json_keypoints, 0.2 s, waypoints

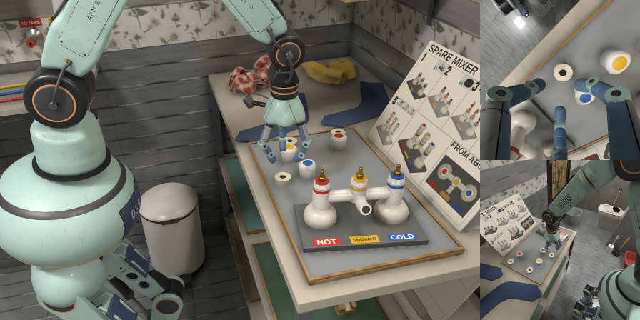R 429 53 101, 0 0 -100, 86 51 0, 47, tips 0 -32 147, 27 16 146, -27 16 147. Base. Camera 366 -806 645, -4 84 -54, 100 1 -6
{"arm": {"points": [429.8, 52.4, 221.0, 400.6, 35.6, 101.1, 457.9, 69.9, 100.9], "thumb": [0.0, -31.8, 146.7], "index": [27.1, 15.7, 146.4], "middle": [-26.9, 15.8, 146.6]}, "base": [0.0, 0.0, 0.000]}

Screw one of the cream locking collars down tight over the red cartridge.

{"arm": {"points": [425.7, 61.4, 185.9, 400.3, 39.7, 65.8, 450.4, 85.0, 66.0], "thumb": [0.0, -32.3, 147.3], "index": [27.6, 15.8, 147.1], "middle": [-27.5, 16.1, 146.8]}, "base": [-0.4, 0.1, 0.000]}
